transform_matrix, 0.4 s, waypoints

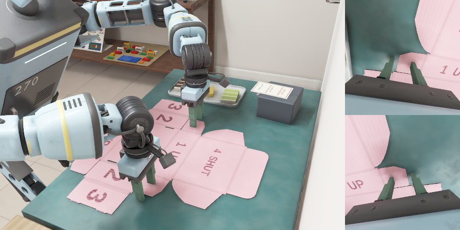R 606 -188 14, 0 5 -100, 0 -100 -5, 45. L 608 133 14, 2 -5 -100, 0 -100 5, 43. Base. Camera 942 -665 583, -39 75 -54, 90 43 -5
right matrix: 1.000 -0.003 -0.003 0.606 -0.003 -0.999 0.053 -0.188 -0.003 -0.053 -0.999 0.014; gripper: 0.045
left matrix: 1.000 0.000 0.020 0.608 0.001 -0.999 -0.050 0.133 0.020 0.050 -0.999 0.014; gripper: 0.043
base: 0.000 0.000 0.000

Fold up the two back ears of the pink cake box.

right matrix: 1.000 0.000 -0.006 0.607 0.000 -0.998 0.060 -0.170 -0.006 -0.060 -0.998 0.013; gripper: 0.044
left matrix: 1.000 -0.001 0.013 0.607 -0.001 -0.999 -0.051 0.116 0.014 0.051 -0.999 0.012; gripper: 0.044
